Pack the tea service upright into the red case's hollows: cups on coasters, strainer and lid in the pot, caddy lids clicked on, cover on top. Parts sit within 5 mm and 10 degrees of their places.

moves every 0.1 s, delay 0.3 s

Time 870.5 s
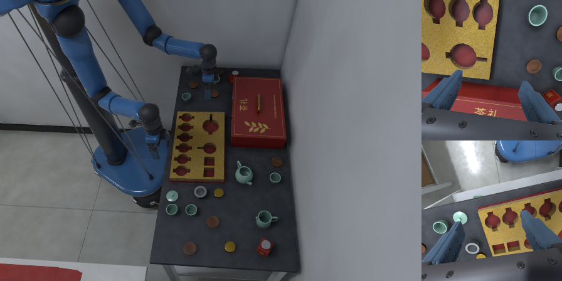C555 R441779433500600500509500600094e379745478 L494779517500600500509500600094e428731560

hold
R504497498500499499500 L501495501500499500500
R511494494500499498500 L503488503500496501500
R524493488500496496500 L506487507500492503500
R536495481500492495484 L509491511500487505478
R542497478500487496500 L512496513500484506500
R542499478500484498500 L514499513500483505500
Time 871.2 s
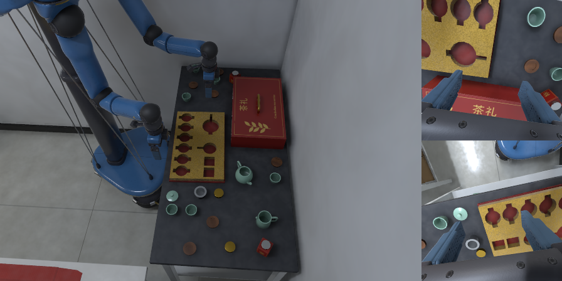C555 R446777430504600500506500600094e383744475 L496775518498600500503500600094e430730560

R538499480500483501500 L513502514499483505500
R533498483499482502500 L512502515499483505500
R528498486498482502500 L511502515498483506500
R524499487498483503500 L512502514498483505500
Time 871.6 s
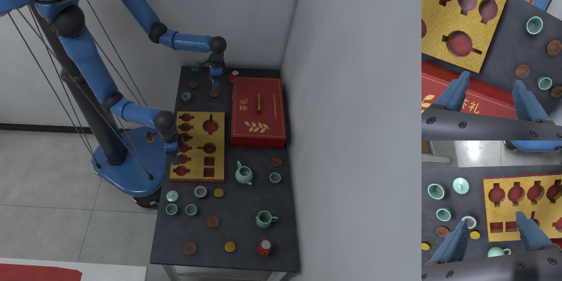C555 R464776421506600502483499599078e399741464 L501775524490599498477500597072e437726561

R523499488498483504500 L512502514498483505500
R522499489498483504500 L513502514497483505500
R520499489497483504500 L513503514497482504500
R519499490497483505500 L512502514497482504500
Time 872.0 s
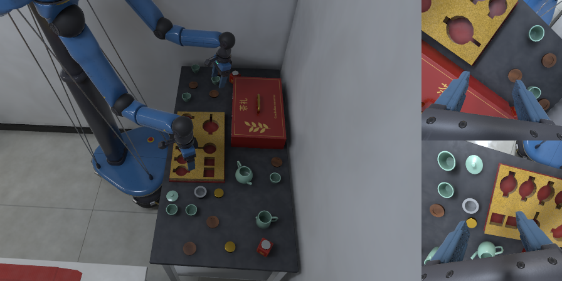C555 R475776415501600501460500592078e408737459 L506776530484598492455500589072e441724564

R518498491496483505500 L512502514496483504500
R517498491495484504500 L512502515496483504500
R516499492495484504500 L512502515496483503500
R516499492495483504500 L512502514495483503500
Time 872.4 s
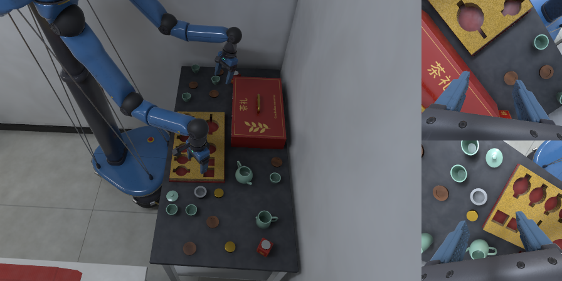C555 R484776411494600496437499578078e419731454 L512777536480596482432500574072e446721568

R515499492495483503500 L512503514495483503500
R515499492495484503500 L512503514495483503500
R514499492494484503500 L512502514495483502500
R514499493493484503500 L512502514495483502500
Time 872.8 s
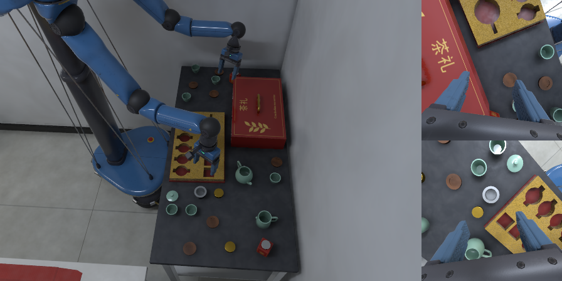C555 R492776407490598485417500556078e428725452 L518778543482593469414500550072e450719575

R513499494493483503500 L512502514495483502500
R513498493494483502500 L513502514495483501500
R513499493493484501500 L512502514494483500500
R512500493493484501500 L511503514494483500500
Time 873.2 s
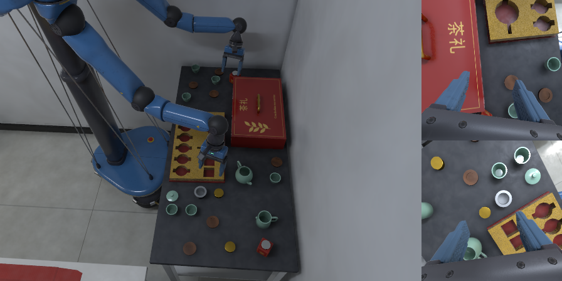C555 R499775403490596473406499533078e432722453 L524779550488590458403499526072e451719581

R511499494493484501500 L512503514495483500500
R512499494492484500500 L513502514495483500500
R512499494492483499500 L512502514494482499500
R511499494493483499500 L512502514494482499500
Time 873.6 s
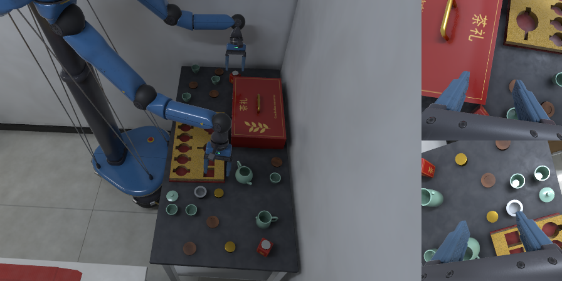C555 R504775400496592461400499509078e433722455 L529781556500586448400500500072e450720586

R511499494493484499500 L512503515495483499500
R510500494492485499500 L512504514495483498500
R509501494493486498500 L511509513495485498500
R508503496495487498500 L509514510496487498500
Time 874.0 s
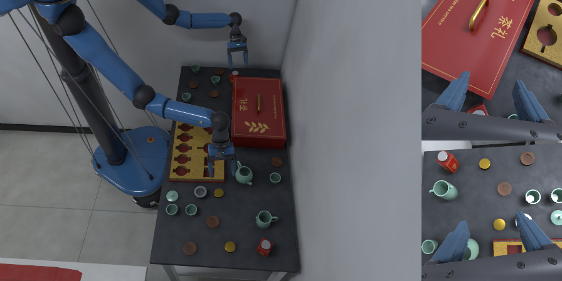C555 R510775398508587452401500483078e431724457 L535782562516581443404500473072e446723590

R506507497496491499500 L507515507498490498500
R503509498498495499500 L503516503
R501508499 L500511501500499500500
R500504500 L500504500
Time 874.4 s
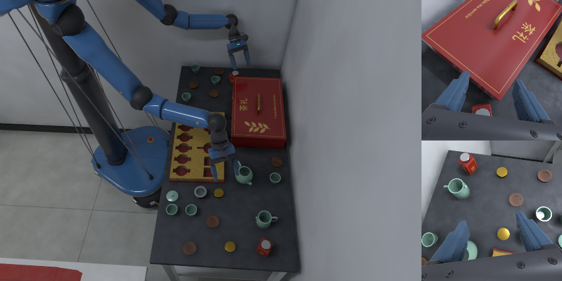C555 R513777396519582447406499465078e428726458 L539787567529577443411500454072e444725592

hold
hold
hold
L499500500
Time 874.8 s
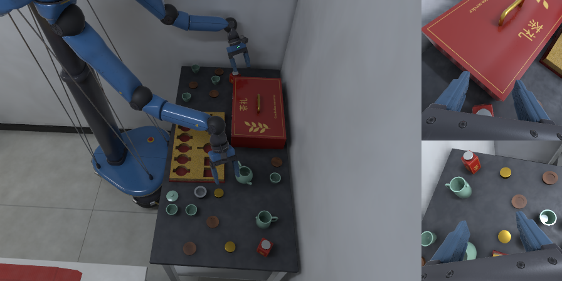C555 R514779395521582447407500463078e428727458 L539790567530577443412500453072e445724592

hold
L499500500
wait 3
B500498501
B499494504
B498488507
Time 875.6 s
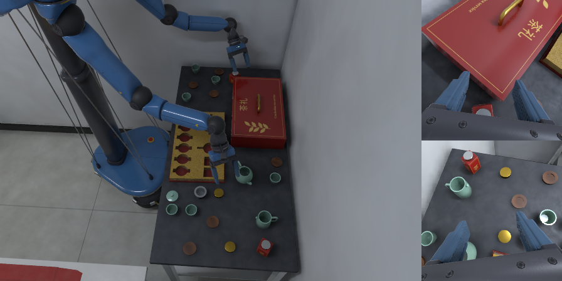C555 R514779395521582447407500463078e428727458 L539790567530577443412500453072e444725592

B496482510
B495476514
B495471517
B494466520
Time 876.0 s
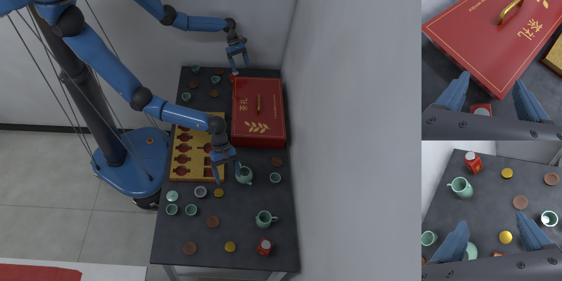C555 R515779394522582447408500461078e428727454 L537791567531577444413500451072e442725589

B493461523
B493457526
B492454528
B491451529
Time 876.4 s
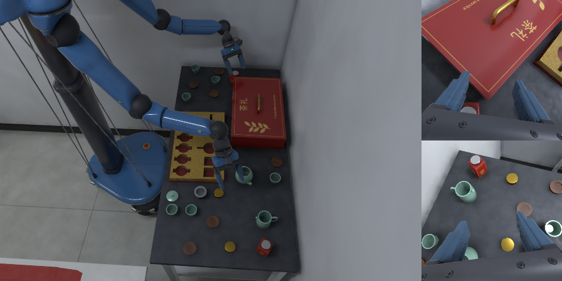C555 R520779389525582449410500456078e429727444 L531790562534577446416500446072e434725579

B491448530
B492446532
B491445533
B491445533
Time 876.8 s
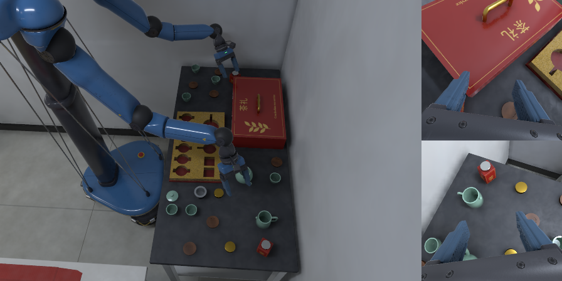C555 R526779383529582451414500449078e431727433 L523790557539577449420500440072e427725568

B491445533
B491445533
B491447532
B491449530
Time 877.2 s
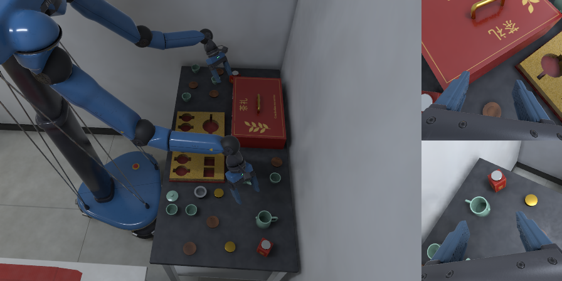C555 R535779376534582454420500440078e435727416 L514790548544577453427500432072e418725550

B492451528
B492455527
B493459525
B494463522
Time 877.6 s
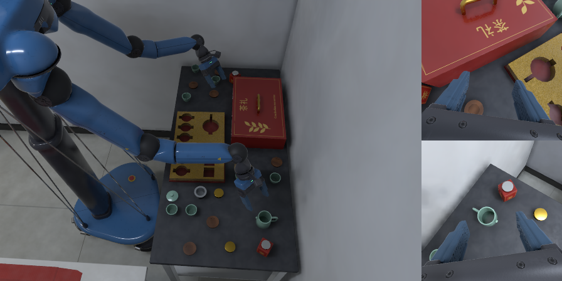C555 R544779370538582458426500433078e441727400 L507790540548577458434500425072e410725532

B494468519
B495473516
B496478513
B497484510
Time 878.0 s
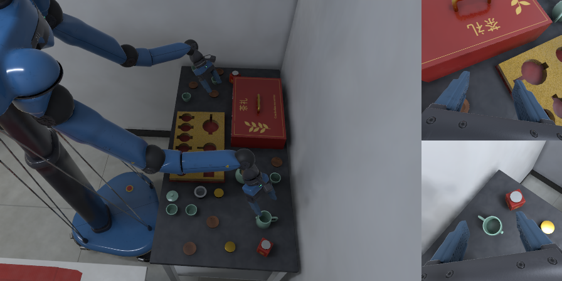C555 R552779366541582461431500427078e447727386 L501790532551577462440500420072e405725515

B498490506
hold
hold
hold
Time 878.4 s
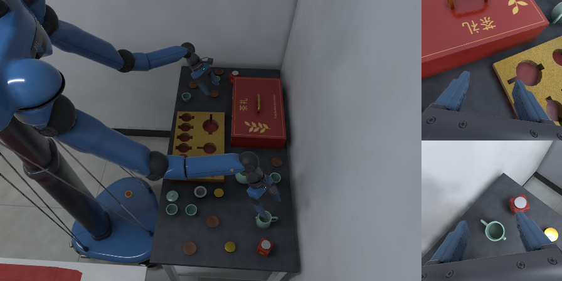C555 R555779365543582463434500425078e450727381 L499790529552577463443500418072e403725509

hold
hold
hold
hold
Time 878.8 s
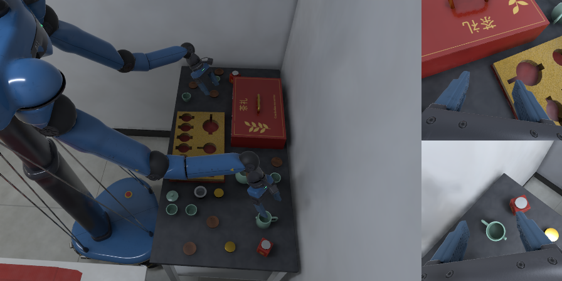C555 R555779365543582462434500425078e450727381 L499791530552577463443500418072e403725509

R500504500e500504500 L500503500e500504500
R500510501e500511500 L500511501e500511500
R500517501e500518500 L500519501e500518500
R500523500e500521500 L500524500e501520500
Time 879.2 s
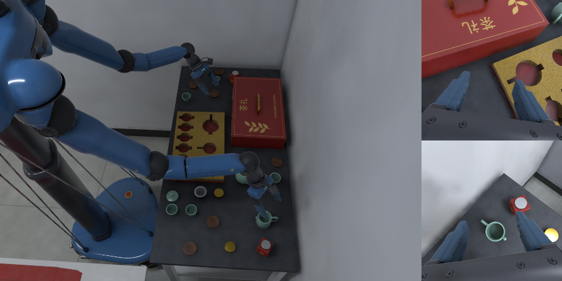C555 R555779365543582462434500425078e450727381 L499790529552577463443500418072e404725509

R500526500e500521500 L500526500e501520501
R500524499e500521500 L500523500e501520501
R500521499e500521500 L500520500e500521500
R499520500e500521500 L500519500e500521500
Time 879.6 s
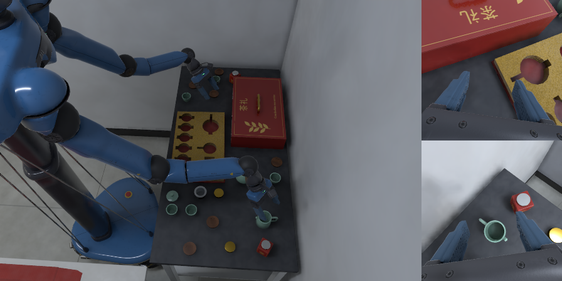C555 R555790365543582462434500425078e450736381 L499801529552577463443500418072e404733509

R499519501e500521500 L499520500e500521500
R500517500e500520500 L499518500e499521499
R500513500e500520500 L500513500e498522498
hold
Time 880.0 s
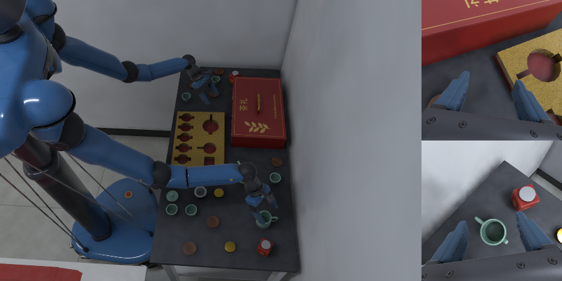C555 R555799365543582462434500425078e450745381 L499811529552577463443500418072e404743509

hold
hold
hold
hold
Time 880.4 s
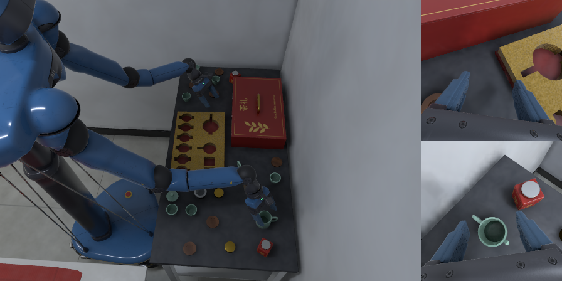C555 R555802365543582462434500425078e450751381 L499814529552577463443500418072e403749509

R501505502
R501510504500501500500
R500514503
R500515501
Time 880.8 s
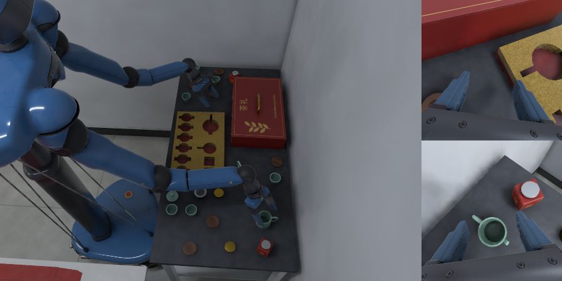C555 R555803365543582462434500425078e450750381 L499814529552577463443500418072e404748509

R500515500
R500513500
R499509500
R499506500
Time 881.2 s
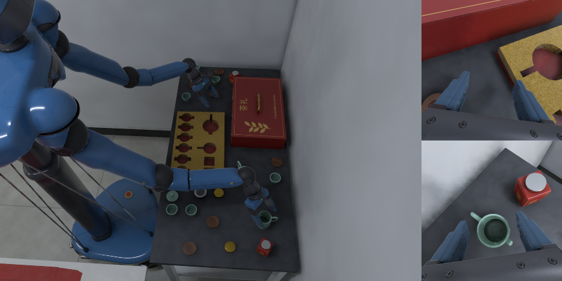C555 R555809366542582462433500426078e451749382 L499814529552577463443500418072e404748509

R499504500
R500501500
hold
R500499500500500500460
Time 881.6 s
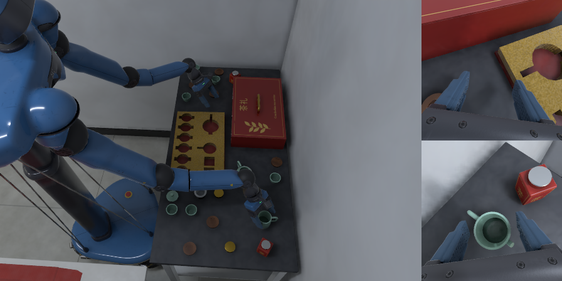C555 R555813366542582462433500426078e452749382 L499814529552577463443500418072e404748509

R500500500500500500460
R500500500500500500460
R499500500500500500460
R499499500500500500460
R500499500500500500490
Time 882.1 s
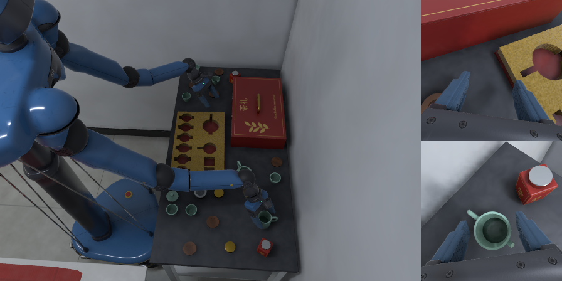C555 R555813366542582462433500426070e452749382 L499814529552577463443500418072e404748509

R500498500500501500490 L499499500
R499490502500501500490 L497494503500499500500
R497482505500503500500 L494490509500496500500
R489481514501509501500 L487490521499492499500
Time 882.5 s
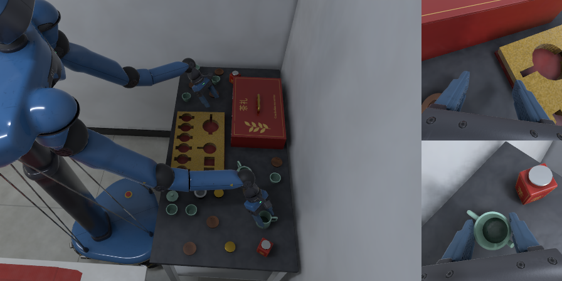C555 R555813366542582462433500426057e452749382 L499814529552577463443500418072e404748509

R483482524502515502500 L480492533499488498500
R481483529502517502500 L476497540499485498500
R481485530502518502500 L475502543499484498500
R481487529502519502500 L476504543499484497500
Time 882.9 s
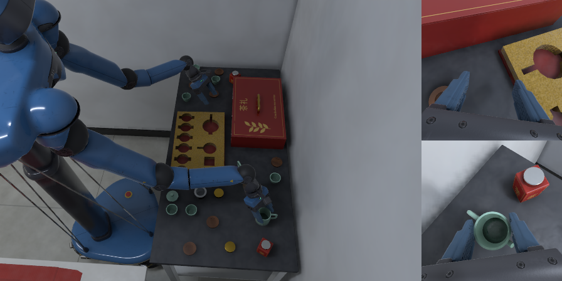C555 R552807371537583459426500433057e451749385 L495810536556576468450500413072e397752509

R482488529502519502500 L476505542499483497500
R482488529503518501500 L476507541500484498500
R482488528503518501500 L477510539500485498500
R482489528503519501500 L481513532500488498500
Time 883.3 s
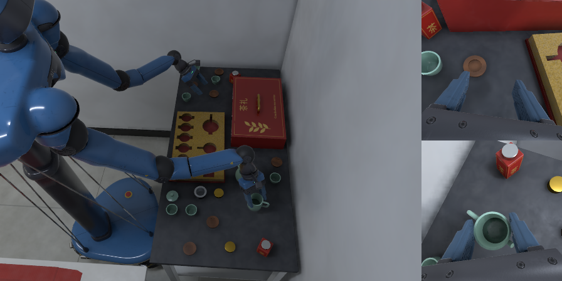C555 R543800384523585453410500456057e453747392 L484811555565573481473500404072e388756511

R482492528503519501500 L486515524500491499500
R483495528502518501500 L492515513501494499500
R484497527502518501500 L497512504
R485498526503519500500 L499507500
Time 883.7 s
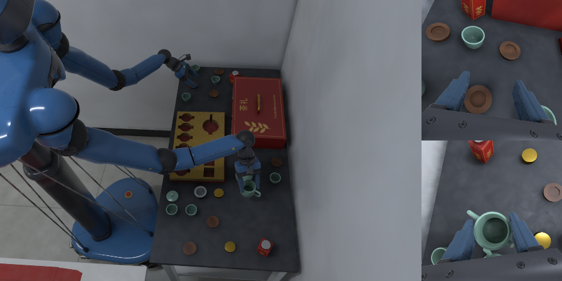C555 R535796396509588453402500482057e455743398 L475816570570571495493499400072e384756513

R484499526503519500500
R484498526503518500500
R484498526502518500500
R485499526502518499500
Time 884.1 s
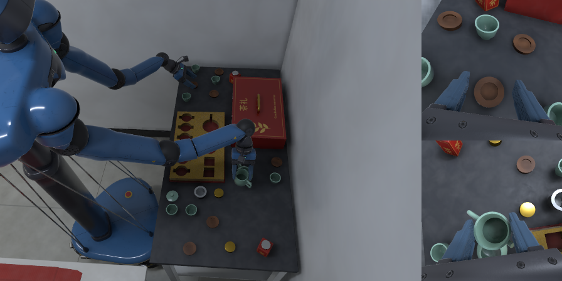C555 R529795407496589455400500507057e457740403 L473821573571571498497500400072e384756514

R486499525502518499500
R486500524502518499500
R487501523502518499500
R487501523502518500500
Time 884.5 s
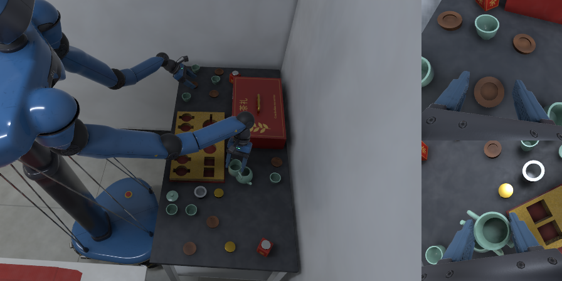C555 R522794418485591460406500535057e459736407 L473821573571571498497500400072e384756514

R487500523502518500500
R488501523501519499500
R488502522501519499500
R489501521501518499500
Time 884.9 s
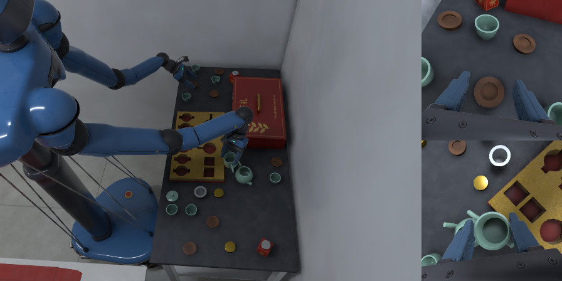C555 R515795430475592469422499562057e460733411 L473821573571571498497500400072e384756514

R489501520501518499500
R489501520500518499500
R490501519500518500500
R491501518501518500500
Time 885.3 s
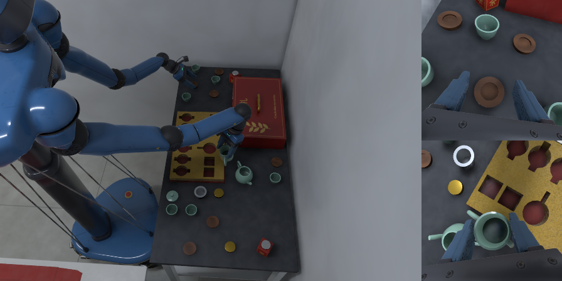C555 R510796440469593478443500582057e459732414 L473821573571571498497500400072e384756514

R491501518501519500500
R491501517500519500500
R491501516500518501500
R492501514500518501500
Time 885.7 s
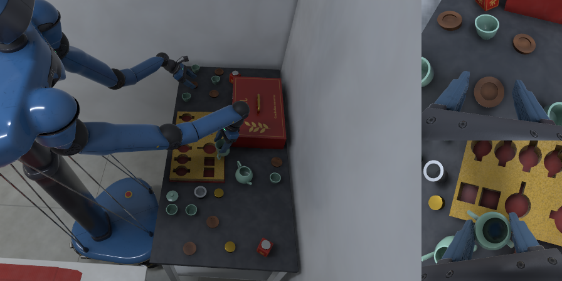C555 R506797448464593488468500595057e458732415 L473821573571571498497500400072e384756514

R493501513500518501500
R493501513500518502500
R493501511500518502500
R494501509501518502500
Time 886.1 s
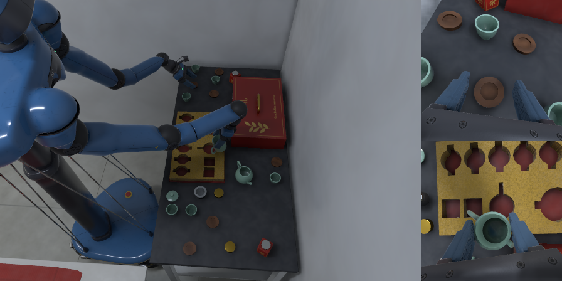C555 R502797455462592499497500600057e457734415 L473821573571571498497500400072e384756514

R494502508501518503500
R495501507501518503500
R494501506502518504500
R494501504502517504500
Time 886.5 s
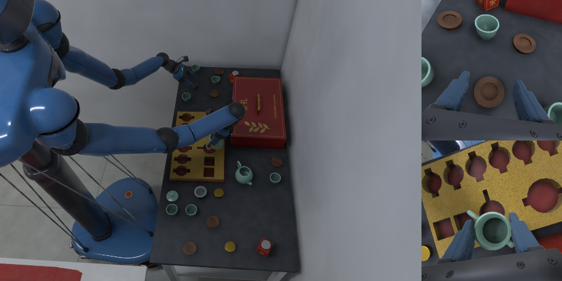C555 R499798460460591509521500598057e455737413 L473821573571571498497500400072e384756514

R494502502502517505500
R495502500503517505500
R495502498504517505500
R494503496504515505500
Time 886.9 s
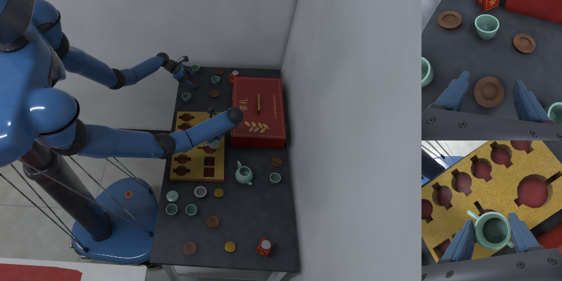C555 R497799463459588523550500587057e451743409 L473821573571571498497500400072e384756514

R495505495504512504500
R497509497503507502500
R498510499501503501500
R499507500
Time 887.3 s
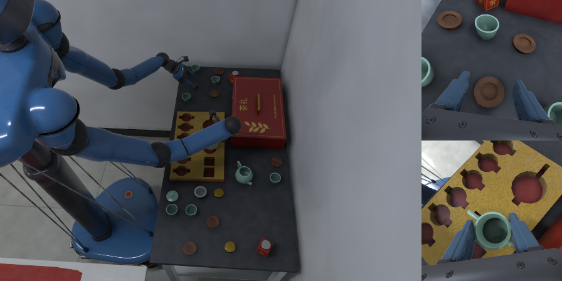C555 R494800462460583538570501572057e446749402 L473821573571571498497500400072e384756514

R500502500
hold
hold
hold
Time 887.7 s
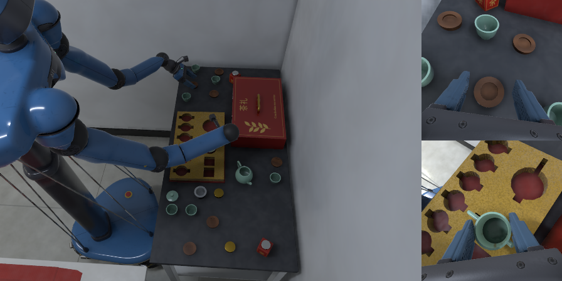C555 R494804461460582542573500568057e445750402 L473821573571571498497500400072e384756514

hold
L501499501
hold
hold
hold
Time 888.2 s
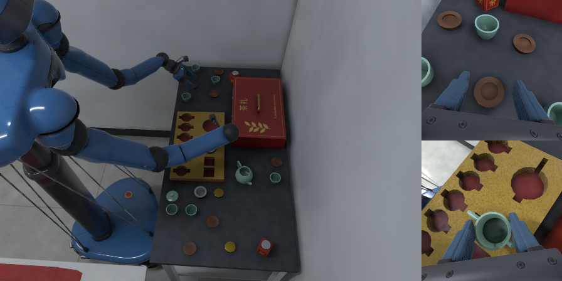C555 R494804461460582542573500569057e445750402 L473820573571571498497500400072e384756514

R500500500
R500502501
R500504501
R500506500
R500510500 L499503500
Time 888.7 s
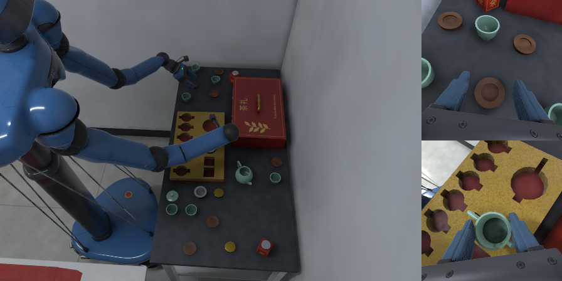C555 R494804461460582542573500569057e445750402 L474820573571571498497500400072e385756514

R499513499 L499507499
R499510499 L499507500499500500500
R500505500 L500506500
R500502500 L500503500
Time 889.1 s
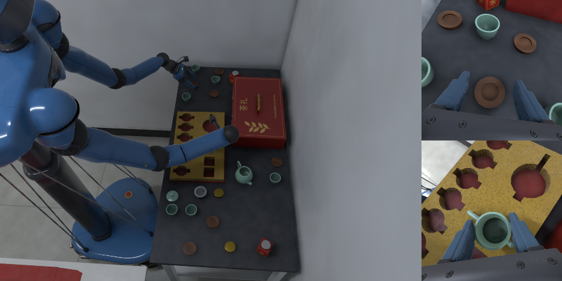C555 R494809462460582542573500569057e446749402 L473822573571571498497500400072e385755514

hold
hold
R500499500501500500510 L499499500500500500460
L499499500500500500460
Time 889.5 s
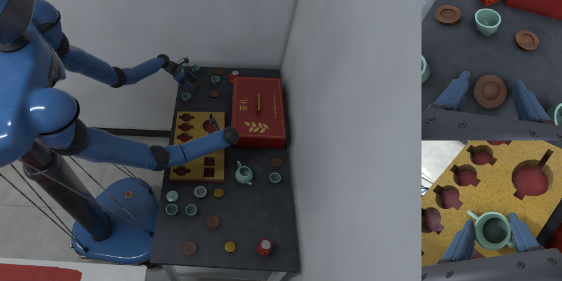C555 R494811461460582541573500569057e446749402 L473824573571571497497500400072e385755515

L500500500500500500460
hold
L500499500
L500499500500500500460
